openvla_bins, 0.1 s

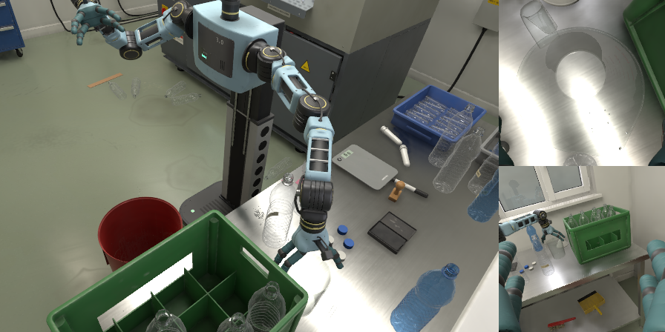R -456 -412 1083, 47 68 -56, -88 40 -25, 112, tips 19 -66 131, 19 66 131, -19 66 131, -19 -66 131. L 143 258 901, -2 88 47, -96 12 -27, 112, tips 19 83 120, 19 -83 120, -19 -83 120, -19 84 120. Camera 1834, 10 -73 -68

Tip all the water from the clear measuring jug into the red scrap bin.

128 128 128 128 128 128 255 128 128 128 128 128 128 128 128 128 128 128 128 128 113 124 124 130 131 255 128 128 128 128 128 128 128 128 128 128 128 128
